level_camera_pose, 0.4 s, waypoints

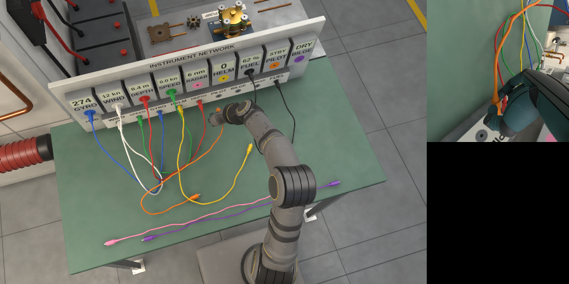R 8 1092 537, -1 71 71, -88 33 -34, 4, tips 16 26 91, 15 47 91, 6 38 52. Base. Camera 1181, -1 93 37, 100 1 0
R502773384499571571412533466004t500500500i500500500m500500500 B500500500

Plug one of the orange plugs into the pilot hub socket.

R503779388505568573410534474000t501513493i503488492
